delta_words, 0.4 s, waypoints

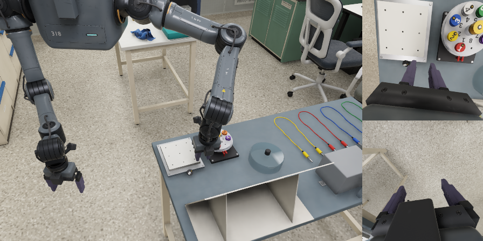R -411 860 596, 0 100 0, -100 0 6, 94. L 94 817 718, -7 98 20, 97 2 24, 34. Base. Camera 1717, 1 66 75, 100 -1 0

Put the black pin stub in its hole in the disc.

R right 0 tipaway 0 L left 42 down 27 near 46 tipaway 4 ccw 5 B500500500
